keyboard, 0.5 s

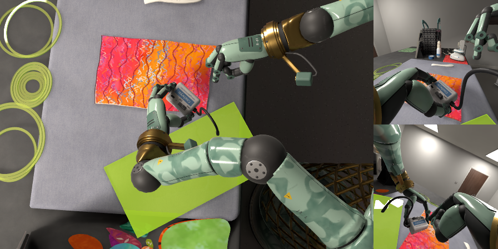R 69 767 242, -39 86 -33, -92 -37 13, 0, tips 18 37 67, 15 40 104, 5 37 62. L 3 849 214, 58 70 41, 53 5 -85, 56, tips 14 -9 105, 17 -79 107, 3 -76 105. Camera 1803, 2 98 19, 100 -2 0

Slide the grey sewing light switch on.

R> a11 f24 s10 k2 q6 j4 L> d20 f2 w15 e14 x15 thumb -2 1 1
